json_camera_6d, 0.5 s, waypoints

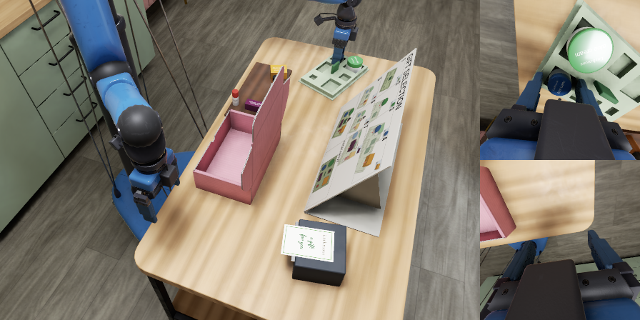R -171 82 862, 2 64 77, -37 72 -58, 94. L 348 -369 1394, 2 63 78, -37 73 -58, 60. Base. Camera 880, -2 -63 -77
{"right": {"position": [-0.171, 0.082, 0.862], "rotation": [0.929, 0.272, -0.252, -0.370, 0.722, -0.584], "gripper": 0.094}, "left": {"position": [0.348, -0.369, 1.394], "rotation": [0.930, 0.273, -0.247, -0.368, 0.726, -0.581], "gripper": 0.060}, "base": [0.000, 0.000, 0.000]}

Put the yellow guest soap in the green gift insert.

{"right": {"position": [-0.171, 0.082, 0.862], "rotation": [0.929, 0.273, -0.251, -0.370, 0.723, -0.583], "gripper": 0.094}, "left": {"position": [0.334, -0.394, 1.357], "rotation": [0.930, 0.273, -0.247, -0.368, 0.725, -0.582], "gripper": 0.060}, "base": [0.000, 0.000, 0.000]}
